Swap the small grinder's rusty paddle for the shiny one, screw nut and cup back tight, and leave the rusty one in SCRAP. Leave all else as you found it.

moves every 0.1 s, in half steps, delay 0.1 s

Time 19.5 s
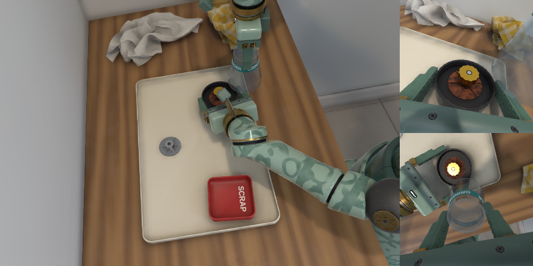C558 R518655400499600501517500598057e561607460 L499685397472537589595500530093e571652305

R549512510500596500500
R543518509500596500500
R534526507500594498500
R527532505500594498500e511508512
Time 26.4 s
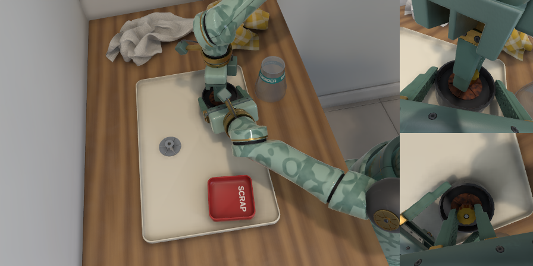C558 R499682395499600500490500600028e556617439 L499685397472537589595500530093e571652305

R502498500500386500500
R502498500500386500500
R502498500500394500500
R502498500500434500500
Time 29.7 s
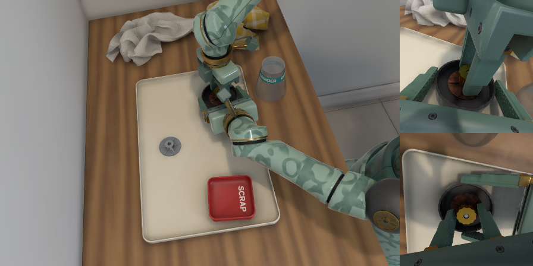C558 R499682395499600501549501413037e553611440 L499685397472537588595500530093e571652305

hold
R502498500500500500463
hold
hold
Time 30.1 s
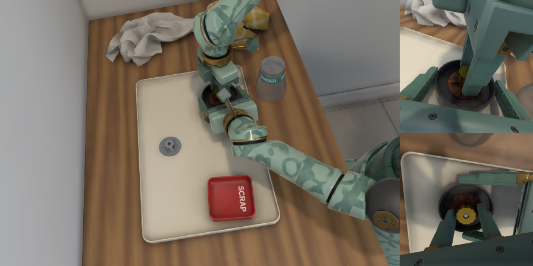C558 R499682395499600501548501412028e553611440 L499685397472537589595500530093e571652305

hold
R502498500500492500500
R502498500500454500500
R502500500500414498500
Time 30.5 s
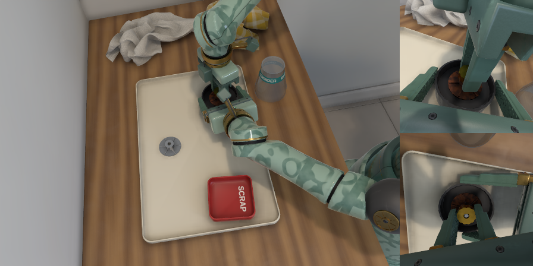C558 R499682395499600501561501421028e554611440 L499685397472537589595500530093e571652305

R502500500500396498500e502504498
R502498500500392500500
R502498500500392500500
R502500500500392498500
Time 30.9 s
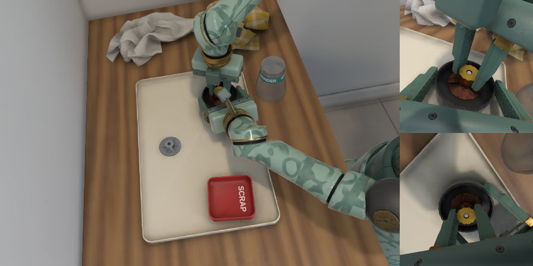C558 R499682395499600501599501488028e554613440 L499685397472537588595500530093e571652305

R502498500500392498500
R502498500500392500500
R502498500500392500500
R502498500500394500500
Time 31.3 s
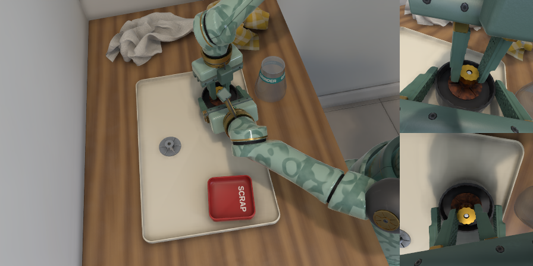C558 R499682395499600501577500564028e555615439 L499685397472537588595500530093e571652305

R502498500500394500500e500502500
R502500500500392498500
R502498500500392498500
R502498500500392500500
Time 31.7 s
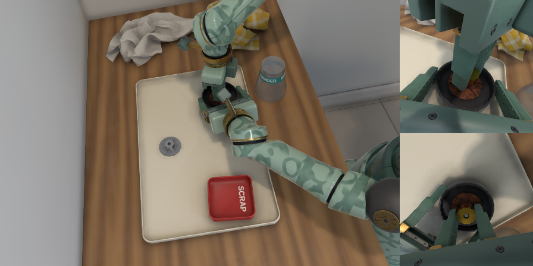C558 R499682395500600501506499600028e555616439 L499685397472538588595500530093e571652305

R502498500500392500500
R502498500500392500500
R502498500500392498500
R502500500500398498500
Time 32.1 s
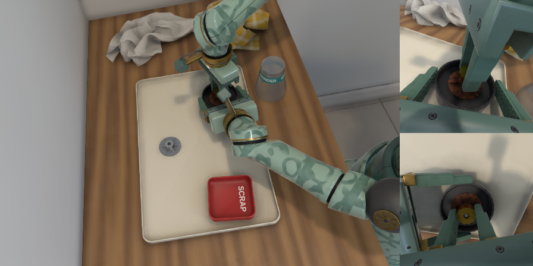C558 R499682395499600501431499573028e556618439 L499685397472537588595500530093e571652305

R502498500500438500500
R502498500500478500500
hold
hold
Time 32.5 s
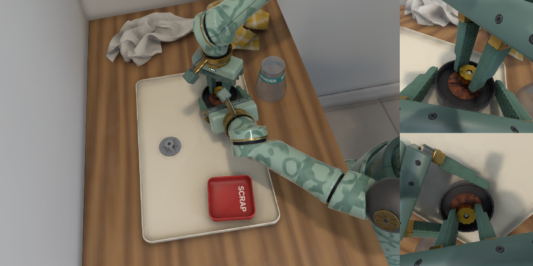C558 R499682395499600501414499551028e556619438 L499685397472537588595500530093e571652305

R502498500500500500510
R502498500500500500509
hold
hold
R500498502498508500500
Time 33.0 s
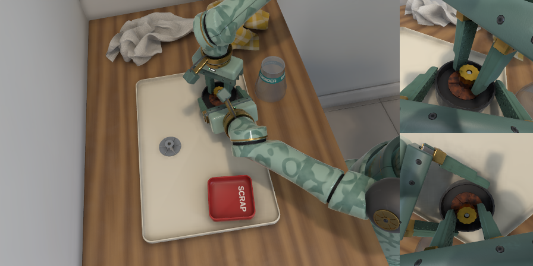C558 R499682395499600501414499551037e556619438 L499685397472537588595500530093e571652305

R500498500498546500500e497492505
R502500500500586500500
R502500500500604500500
R502498500500606500500
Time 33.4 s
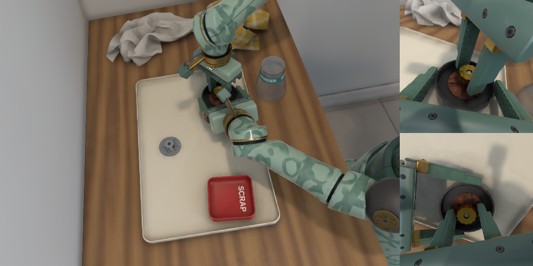C558 R499682395499600500436499577037e556617439 L499685397472537588595500530093e571652305

R502498500500606502500
R500498500500608502500
R500498502500610500500e496488501
R502498500500608500500
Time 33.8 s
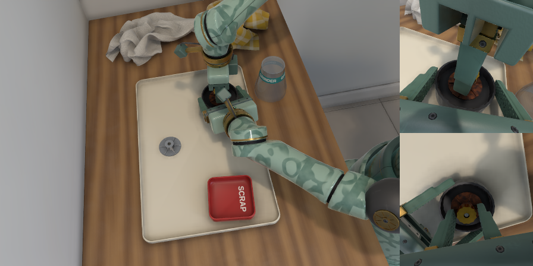C558 R499682395499600500521500598037e555616440 L499685397472537588595500530093e571652305

R502498500500608500500
R502498500500608500500
R500498500500608500500
R500498500500606500500
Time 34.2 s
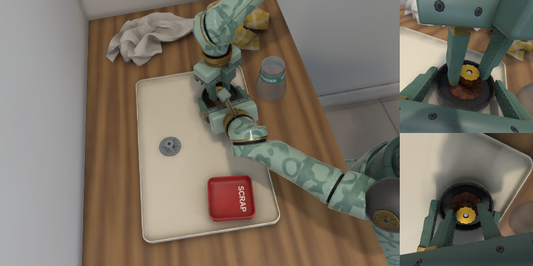C558 R499682395499600500580500560037e555615440 L499685397472537588595500530093e571652305

R502500500500608500500e496488501
R502500500500608502500
R502498500500606502500
R502498500500606500500
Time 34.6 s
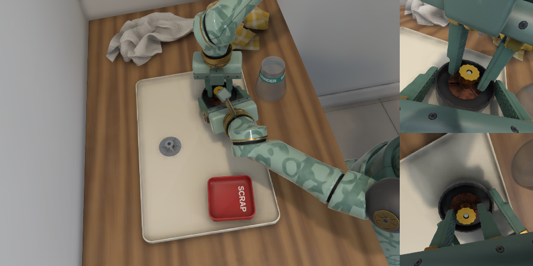C558 R499682395499600501596501473037e554612440 L499685397472537589595500530093e571652305

R502498500500608500500
R500498500500600500500
R502498500498562500500
R502498500498522500500
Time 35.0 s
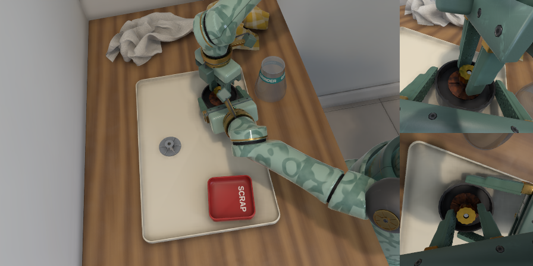C558 R499682395500600501552501415037e554611440 L499685397472537589595500530093e571652305

hold
hold
R502498500502498500463
hold
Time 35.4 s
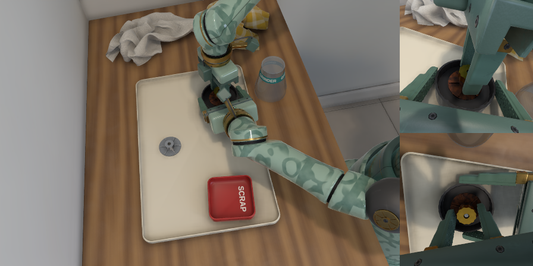C558 R499682395500600500549500413036e554611440 L499685397472537588595500530093e571652305

R500498500500500500500
hold
R500498500500492500500
R502498500500454500500e500498500
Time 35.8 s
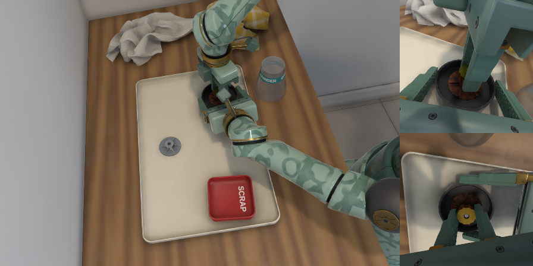C558 R499682395500600500549501413028e554611440 L499685397472537588595500530093e571652305

R502498500500414500500
R502498500500396500500
R502500498500392500500
R502500498500392500500
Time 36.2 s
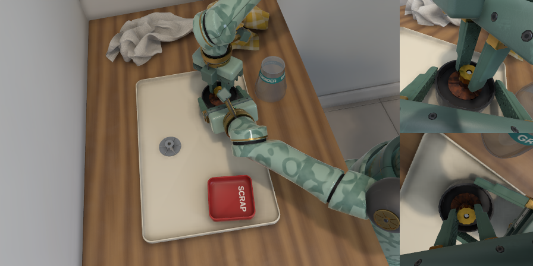C558 R499682395500600501591501459028e554613439 L499685397472537588595500530093e571652305

R502498500500392500500
R502498500500392500500
R502498498498392500500
R502498498498394500500e500502502
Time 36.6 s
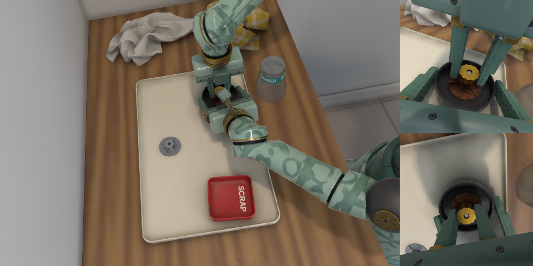C558 R499682395499600501592500538028e555615439 L499685397472537588595500530093e571652305

R502498500500392500500
R502498500500392500500
R502498500500392500500
R502498500498392498500
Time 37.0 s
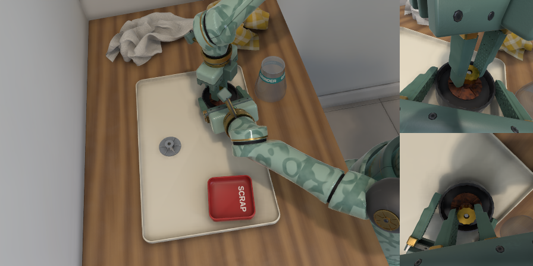C558 R499682395499600501536499593028e555616439 L499685397472538588595500530093e571651305

R502498500498392498500
R502498500500392500500
R502498500500392500500
R502498500500394498500
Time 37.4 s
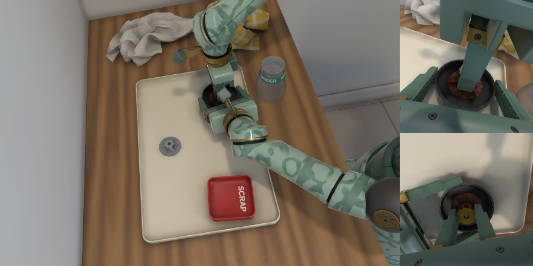C558 R499682395499600501456499590028e556618439 L499685397472537589595500530093e571651305

R502498500500400498500
R502498500500438500500
R502498500500478500500e499496504
hold
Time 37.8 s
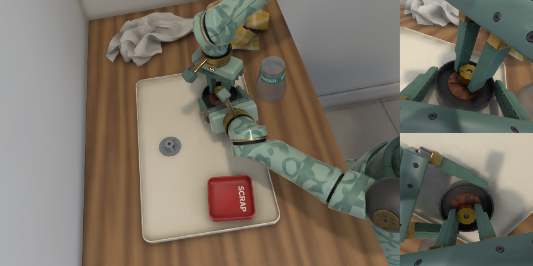C558 R499682395499600501414499552028e556618439 L499685397472537589595500530093e571652305

hold
R502498502500500500510
R502498502500500500509
hold
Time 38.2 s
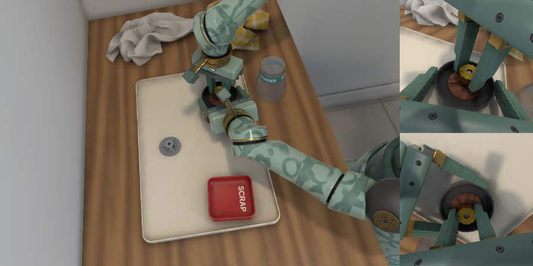C558 R499682395499600501414499551038e556618439 L499685397472537588595500530093e571652305

hold
R502500500500508500500
R502500500500546500500
R502498500500586500500
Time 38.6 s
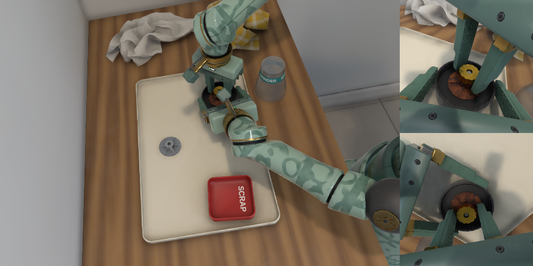C558 R499682395499600501418499557037e556618439 L499685397472537588595500530093e571652305

R500498500498604500500
R502498500498606502500
R502498500500608502500
R502498500500606500500e494488499
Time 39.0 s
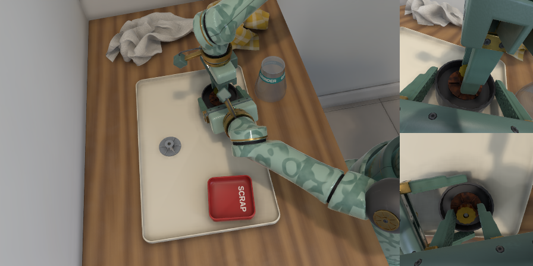C558 R499682395499600500481500598037e556617440 L499685397472537588595500530093e571652305

R500498498500606500500
R500498500500608500500
R502500500500610500500
R502498502500608500500
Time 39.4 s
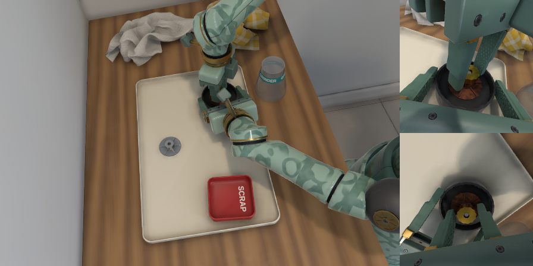C558 R499682395499600500559500581037e555615439 L499685397472537588595500530093e571652305

R502498500500606502500
R500498500500608502500e496486501
R500498500500608500500
R502498500500606500500
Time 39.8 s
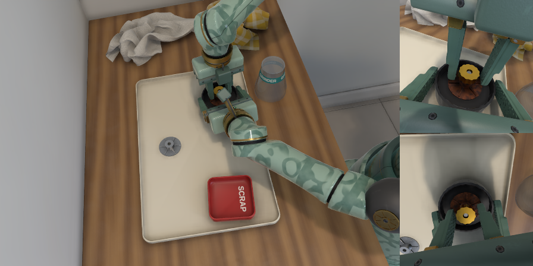C558 R499682395499600501599501513037e554613440 L499685397472537589595500530093e571651305

R502498498500608500500
R500498500498608500500
R502500500500608500500
R502500500500600500500
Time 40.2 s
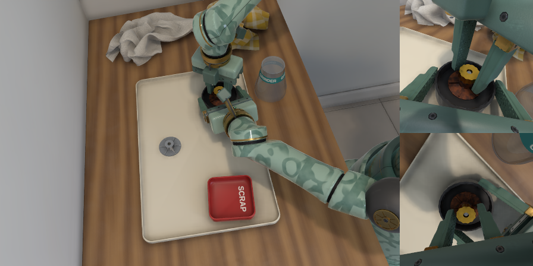C558 R499682395499600500578501437037e554612440 L499685397472537589595500530093e571651305

R502498500500562502500e496488503
R502498500500522500500
R500498500500504500500
R502498500
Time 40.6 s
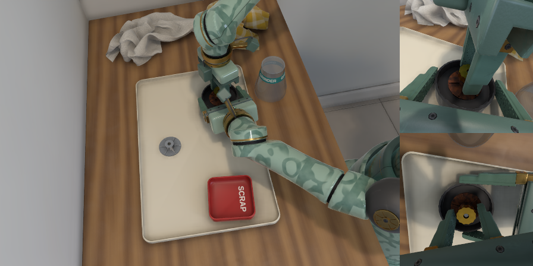C558 R499682395500600501549501413037e553610439 L499685397472537589595500530093e571652305

hold
R502498500500500500463
hold
hold
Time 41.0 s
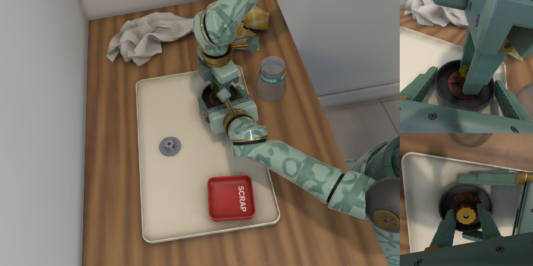C558 R499682395499600501548501412028e553610440 L499685397472537588595500530093e571652305

hold
R500498500500492500500
R500498500500454500500
R502500500500414500500
